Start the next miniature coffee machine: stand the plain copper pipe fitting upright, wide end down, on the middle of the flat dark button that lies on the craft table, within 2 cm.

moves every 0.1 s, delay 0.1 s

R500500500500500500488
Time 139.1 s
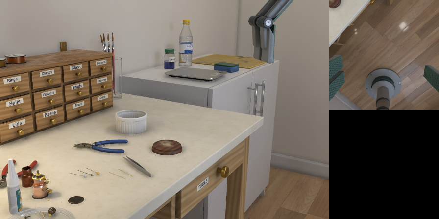C516 R569528435500600500598500521164e595355317

R493501499
R483503499500500500476
R469505499
R457506498500499500483
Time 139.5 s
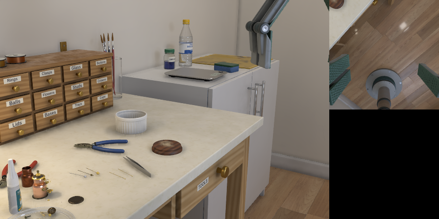C516 R564529435500600500598500521140e594355317

R449507497
R448508497500500501487
R448508497
R448508497500499502487
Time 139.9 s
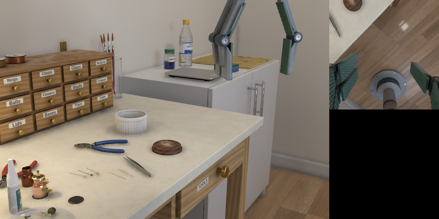C516 R542532433501600500598499522116e586357320

R448508498
R447508497499499502487
R447508497
R447508498500499502487
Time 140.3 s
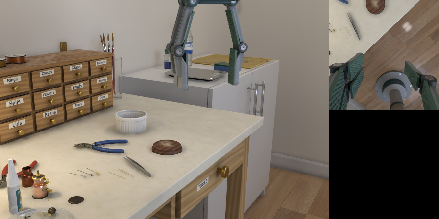C516 R519535431501600500597499523092e576361325

R447508498
R448508497500500502487
R448508498
R448508498500499502488
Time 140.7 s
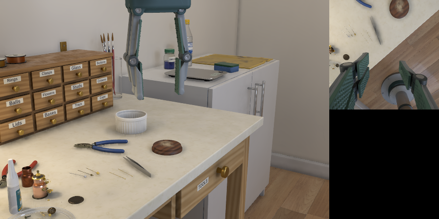C516 R496539430502600500597498523067e564366328

R448510498
R448511497
R448511498
R448512498500499502500
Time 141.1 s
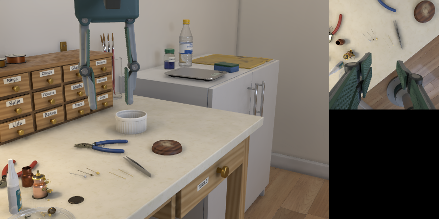C516 R473543428501600500597499524056e552373332

R448514498
R448516498
R450518498
R452520498
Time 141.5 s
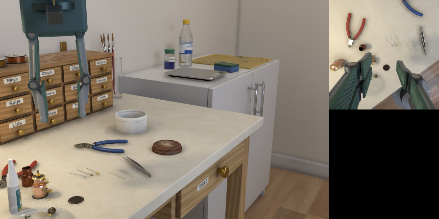C516 R450550427501600500597499525056e539381335

R460519499500499502500
R471516500
R483510500
R493505500
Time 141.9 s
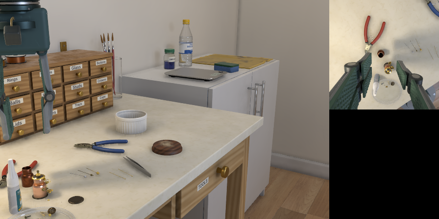C516 R435557426501600500597499526056e528391338

hold
hold
hold
R500500500500500500500
